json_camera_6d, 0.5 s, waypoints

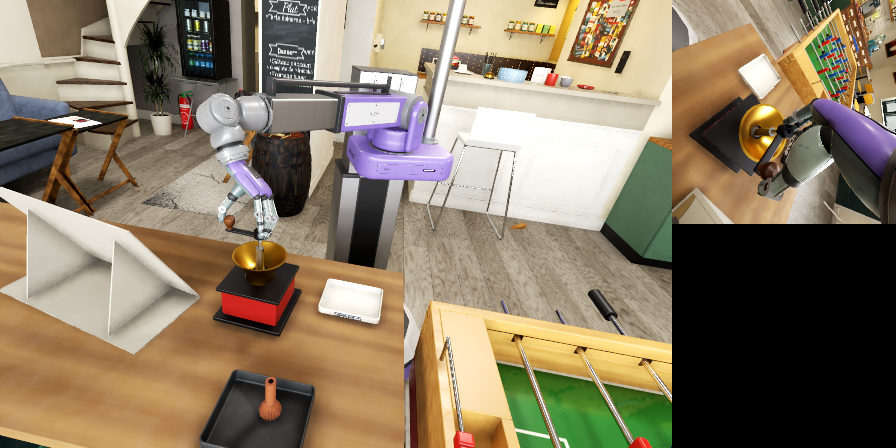R -192 1 770, -32 92 21, 94 33 -2, 88, tips 14 -7 122, 21 97 121, 4 96 123, -12 92 119, -28 91 104. Base. Camera 612, 10 -87 -48
{"arm": {"position": [-0.192, 0.001, 0.770], "rotation": [0.091, -0.195, 0.977, 0.943, 0.333, -0.021], "gripper": 0.088, "thumb": [0.014, -0.007, 0.122], "index": [0.021, 0.097, 0.121], "middle": [0.004, 0.096, 0.123], "ring": [-0.012, 0.092, 0.119], "little": [-0.028, 0.091, 0.104]}, "base": [0.000, 0.000, 0.000]}

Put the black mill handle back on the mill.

{"arm": {"position": [-0.195, 0.016, 0.779], "rotation": [0.091, -0.195, 0.977, 0.943, 0.333, -0.021], "gripper": 0.073, "thumb": [0.014, 0.010, 0.124], "index": [0.020, 0.091, 0.122], "middle": [0.005, 0.088, 0.123], "ring": [-0.012, 0.091, 0.119], "little": [-0.028, 0.091, 0.104]}, "base": [0.000, 0.000, 0.000]}
